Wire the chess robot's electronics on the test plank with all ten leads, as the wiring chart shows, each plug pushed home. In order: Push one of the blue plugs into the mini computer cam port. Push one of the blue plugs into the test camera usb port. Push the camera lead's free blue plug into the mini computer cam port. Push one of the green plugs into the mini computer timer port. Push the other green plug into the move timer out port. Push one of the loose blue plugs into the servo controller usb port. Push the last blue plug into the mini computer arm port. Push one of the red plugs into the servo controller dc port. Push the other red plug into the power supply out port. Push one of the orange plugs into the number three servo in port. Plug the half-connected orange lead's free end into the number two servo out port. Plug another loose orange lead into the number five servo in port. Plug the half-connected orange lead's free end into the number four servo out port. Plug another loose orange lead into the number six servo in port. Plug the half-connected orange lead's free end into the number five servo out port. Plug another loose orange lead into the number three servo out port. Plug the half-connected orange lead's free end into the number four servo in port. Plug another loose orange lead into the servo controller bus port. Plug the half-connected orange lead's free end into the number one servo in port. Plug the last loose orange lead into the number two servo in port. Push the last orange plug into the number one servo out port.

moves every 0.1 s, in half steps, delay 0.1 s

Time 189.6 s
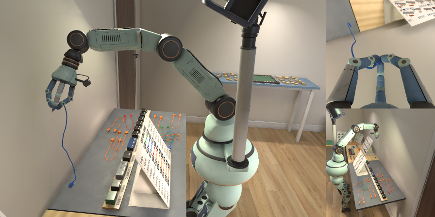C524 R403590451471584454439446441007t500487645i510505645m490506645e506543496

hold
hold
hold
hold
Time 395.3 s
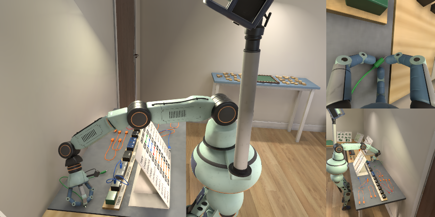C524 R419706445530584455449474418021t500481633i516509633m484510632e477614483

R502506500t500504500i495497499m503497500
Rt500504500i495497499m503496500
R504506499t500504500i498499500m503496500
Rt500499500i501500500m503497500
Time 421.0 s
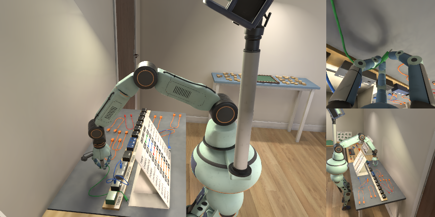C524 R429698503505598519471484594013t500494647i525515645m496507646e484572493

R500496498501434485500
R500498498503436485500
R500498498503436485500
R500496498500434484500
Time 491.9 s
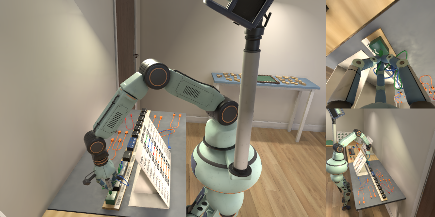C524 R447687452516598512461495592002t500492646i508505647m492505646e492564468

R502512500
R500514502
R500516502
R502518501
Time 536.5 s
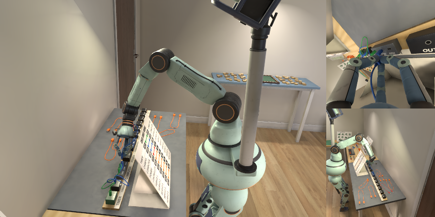C524 R452688512490576436590534526004t500488646i507504644m491507645e500567532

hold
hold
Rt500504498
R500500500502500500500
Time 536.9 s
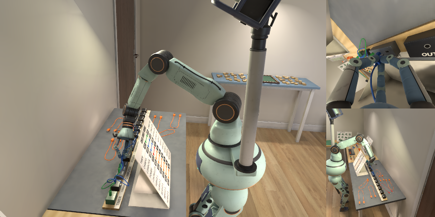C524 R452688512489576436590534525005t500488646i507504644m491507646e500567532

R500502500512500497500
R500506500521498495500
R500508500528498496500
R500508498525498494500
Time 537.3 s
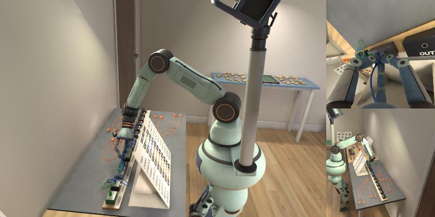C524 R452689512492583444591529529005t500488646i507504644m491507646e500564528

R500506500516498496500t500505498i497498498m506495497
R500504500t500504499i498499499m505496498
R500502500502500500500
hold
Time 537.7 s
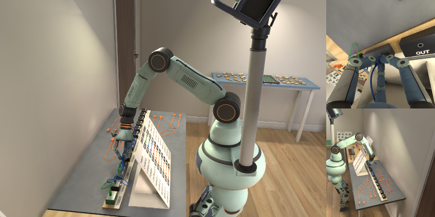C524 R452691512494588452591524533005t500488646i507504644m491507646e500563525

Rt500503499i499499500m503496498
hold
Rm502497498
R500502500t500502499i500500501m502497499
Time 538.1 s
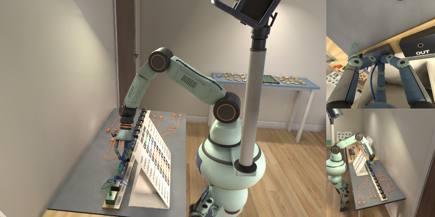C524 R452691512494588453591524533005t500488647i507504645m491507646e500563525

R502504500m501497499
R501504498i501501500
R500504500
R500504500i501501500m501498499
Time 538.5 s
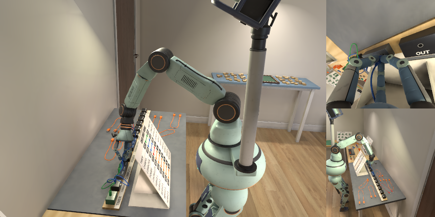C524 R452691512494588453591524533006t500488647i508504646m490507647e499563525

hold
Rt500501500
hold
Rt500503499i499499500m503497499
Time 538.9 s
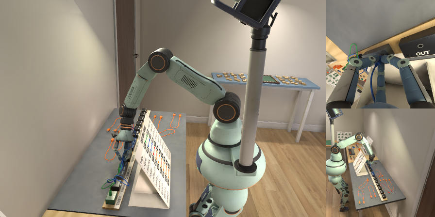C524 R452692512494588453591524533007t500488647i508505646m490507646e499564525

Rt500507497i494496497m508494496
Rt500512494i488493493m514491492
Rt500515492i485491490m517489489
Rt500510495i491495494m512491493
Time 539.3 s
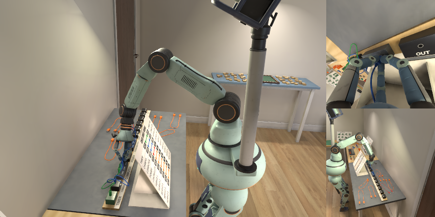C524 R452692512494588453591524533003t500489646i506503645m491507646e499564525

hold
R498502500
hold
R500504500t500510495i490494494m512491492
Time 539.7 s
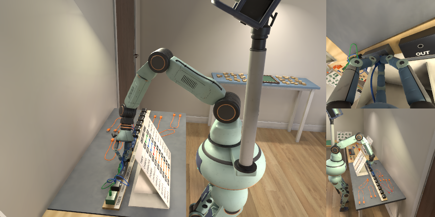C524 R452692512494588453591524533003t500489646i506503645m492507646e499564526

Rt500512494i489493493m514490491
R500504498t500513493i487492491m516489489
Rt500514493i486492491m516488489
R500504498
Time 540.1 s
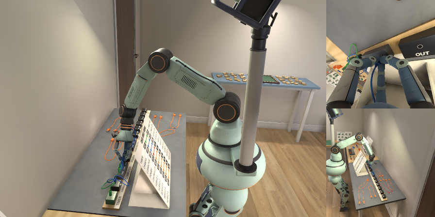C524 R452692512494588453591524533002t500489646i506503645m492507646e499564526

hold
hold
R500502498504500499500
R498502499510500498500
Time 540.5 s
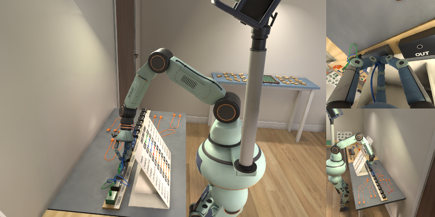C524 R452692512494588454591524533002t500489646i505503645m492507646e499564525

R497500497510500498500
R500502498507500496500
hold
R500504500502500500500
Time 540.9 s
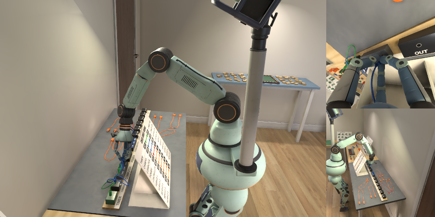C524 R452692512496591458592520534002t500489646i505503645m492507646e499563523

R500506498
R500506498
hold
hold
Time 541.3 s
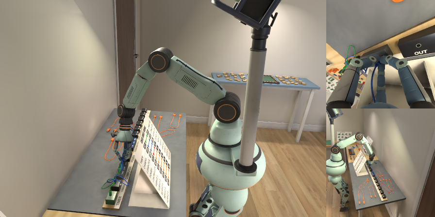C524 R452692512496591459592520534002t500489646i505503645m492507646e499563523

hold
R500504500
R500502500
R500502500502500500500
R500504500506500499500
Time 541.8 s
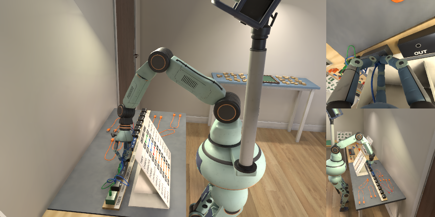C524 R452692512496591459592520534002t500489646i505503645m492507646e499562523

R500502498512500499500
R499502496514500499500
R499502494514500499500
hold
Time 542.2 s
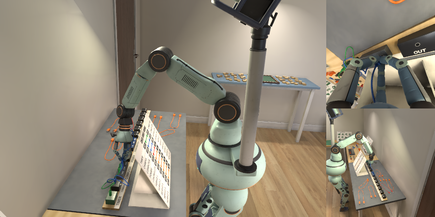C524 R452692512496594466592516536002t500489646i505503645m492507646e499561520

hold
hold
Rt500520488i480488484m523484482
R500506500t500521487i478487482m525483480
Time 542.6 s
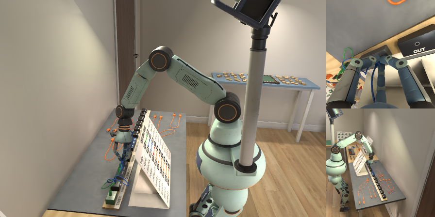C524 R452692512497595468592515536002t500489646i505503645m492507646e499560519

Rt500522487m526483480
R500508500i478487482
hold
R502508500t500521487
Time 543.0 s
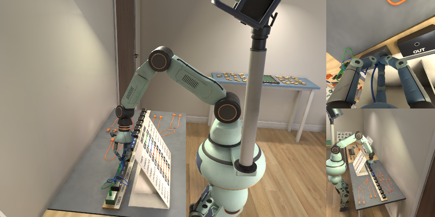C524 R452692512496595468592516536001t500490646i504503644m492507646e499561519

R502510500
hold
R500510498
hold
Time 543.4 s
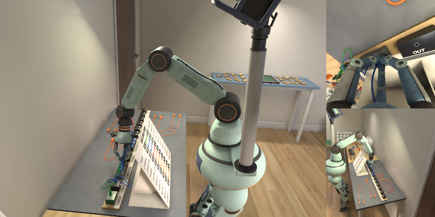C524 R452693512496595468592516536001t500490646i504503644m493507646e499561519

hold
Rt500522486i477486480m526482478
R502510500t500523484i476486478m527481476
R502512500t500524484m528481476
hold
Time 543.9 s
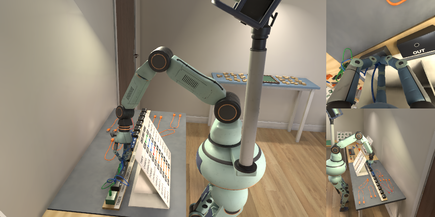C524 R452693512496595468592516536000t500490646i504503644m493507645e499561520

R500512498
R501512498
R501514498
hold
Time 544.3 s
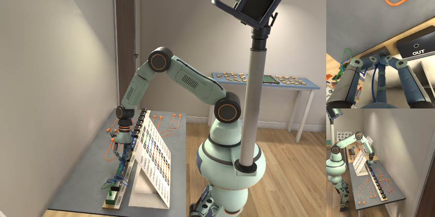C524 R452693512496595468592516536000t500491645i503503644m493508645e499561520

hold
hold
R501512496508500498500
R501510494512500497500
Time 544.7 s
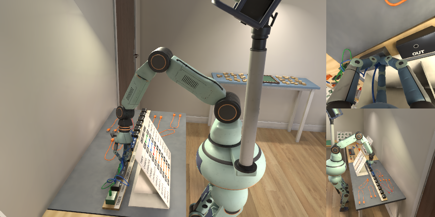C524 R452694513496595469592515536000t500491645i503502643m494508645e499561519

R501508494512500499500
R501506494510500500500
R499508496
R501510498
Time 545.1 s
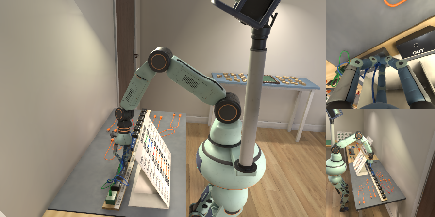C524 R452694512497597476592512537000t500491645i503503643m494508645e499561516

R501510498
R501512498501500498500
hold
hold
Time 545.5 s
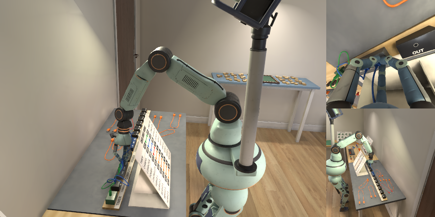C524 R452694512497597477592511537000t500491645i503503643m494508645e499561516

R501510498t500522486i477486480m527481477
R501508498t500515491i485491488m519485485
R501506498t500499498i502501498m501495496
R502504500t500488501i515508503m489503501
R501502504t500487501i517509503m486504501
R500498508t500487502i516509504m485504502
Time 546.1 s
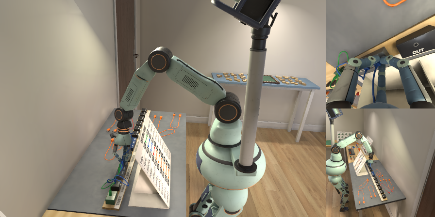C524 R452695512498597477592511537012t500484645i510506644m489509645e499561516

R501492520t500495501i507504502m492502502
R499490531m498501501
R489486542t500501500i499500500m501500500
R478484546t500501500
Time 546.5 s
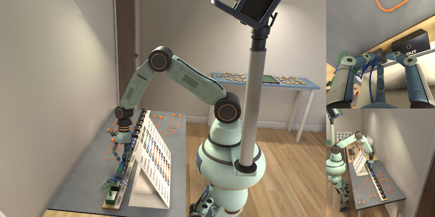C524 R452693517498597477592511537032t500476647i521512647m479512647e500560520

R461480546
R446476541
R433470536
R433468530
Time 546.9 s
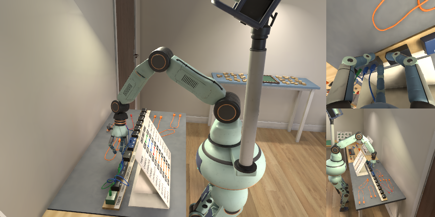C524 R442688527498597477592511537030t500477647i520512647m480512647e499564523

R457478518
hold
hold
hold
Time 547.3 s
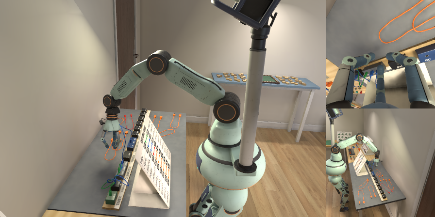C524 R435684530498597477592511537030t500477647i520512647m480512647e498566524

R478488503t500499500i501500500m499501500
R457474508
R440464514
R434454517
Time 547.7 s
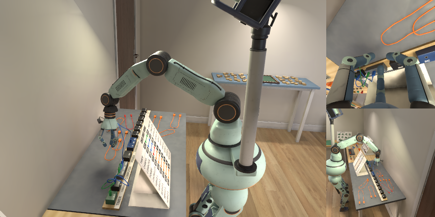C524 R429680531498597477592511537032t500476647i521512647m479512647e496569524

R448438524
R468426530
R484432528
R492450520
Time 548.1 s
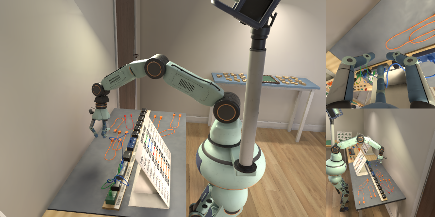C524 R419666537498597477592511537032t500476647i521512647m479512647e496570526

R496474511
hold
R500500500
hold
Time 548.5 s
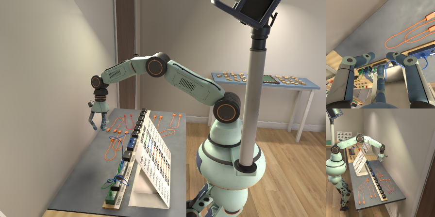C524 R419661539498597477592511537032t500476647i521512647m479512647e497569527

hold
B500498500
B500495500
B500491500
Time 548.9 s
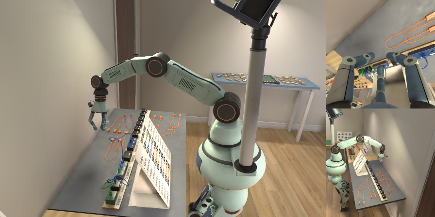C524 R419661539498597477592511537032t500476647i521512647m479512647e497569527

B501487500
B501483500
B501479500
B502476500
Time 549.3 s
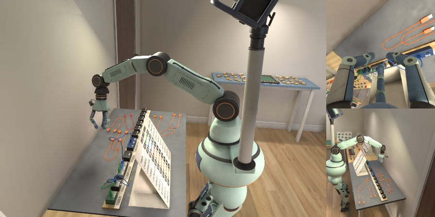C524 R419661545498597477592511537032t500476647i521512647m479512647e497569534

B502473500
B502471500
B502469500
B502466501
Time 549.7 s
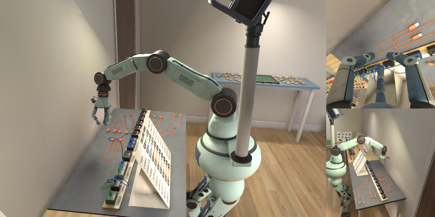C524 R419661557498597477592511537032t500476647i521512647m479512647e497569547

B502464501
R499500502 B502463500
B502462500
B503462500
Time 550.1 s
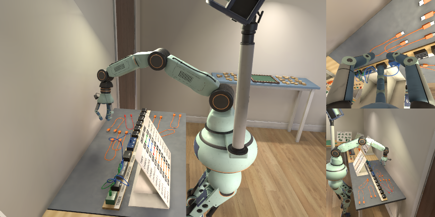C524 R420661573498597477592511537032t500476647i521512647m479512647e498570563

B503461500
B502462500
B502462500
B502464500
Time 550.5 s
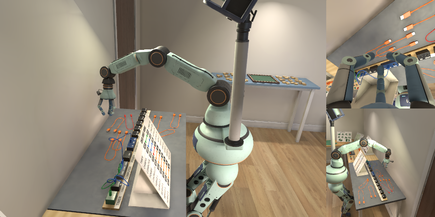C524 R420661590498597477592511537032t500476647i521512647m479512647e498570580

B502465500
B502467501
B502469501
B502472500
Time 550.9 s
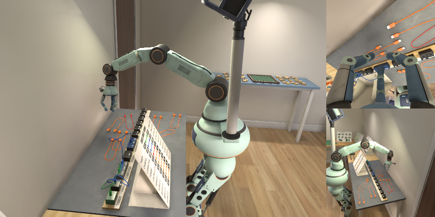C524 R420661604498597477592511538032t500476647i521512647m479512647e498570594

B502474500
B502478500
B501481500
B501485500
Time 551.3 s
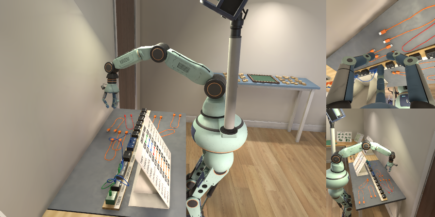C524 R420661615498597477592511537032t500476647i521512647m479512647e498570604

B500488500
B500492500
hold
hold
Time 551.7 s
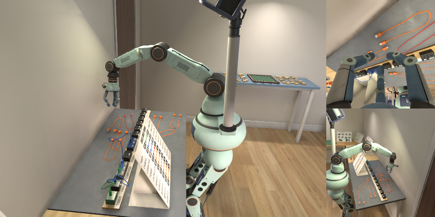C524 R421661620498597477592511537032t500476647i521512647m479512647e499570608

hold
hold
hold
R504516536502498501500
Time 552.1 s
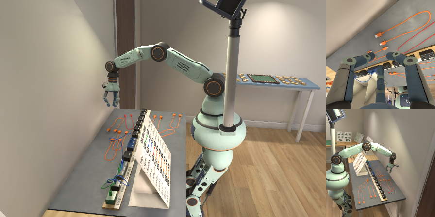C524 R421661619498597477592511538032t500476647i521512647m479512647e499570608

R510534572506494501500
R515548591511488502500
R516554595513484503500
R516556595517480502500
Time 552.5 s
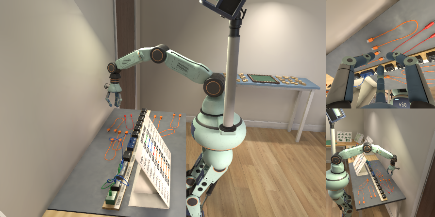C524 R423669635498598483589509544032t500476647i521512647m479513647e498577615

R518556594521480501500
R518556594521480501500
R516556595519478502500
R516562595516480500500
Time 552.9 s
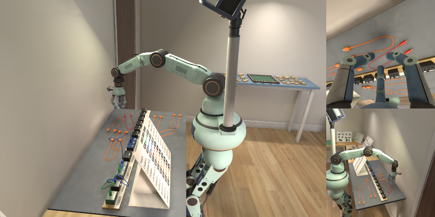C524 R427681656499600496582503558032t500476647i521512647m479513647e498587623

R515564585515484501500
R511564555510490500500
R503556522506496501500
R499536504
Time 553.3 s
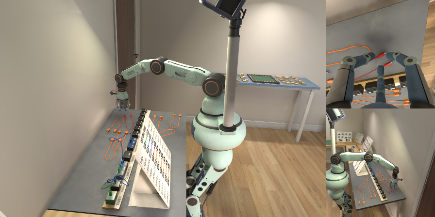C524 R430695672500600504575498566032t500476647i521512647m479513647e498599628

hold
hold
hold
Rt500502501i502501500m502499501
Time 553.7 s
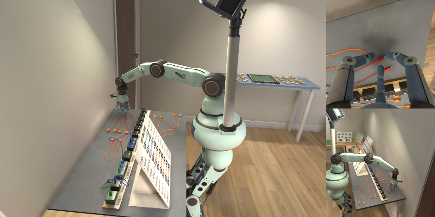C524 R429698672499600505575497566032t500476647i521512647m479513647e498600628

hold
Rt500502501
Rt500504500i502501500m502499501
Rt500504499i502501499m502498500
Rt500505499m503498500
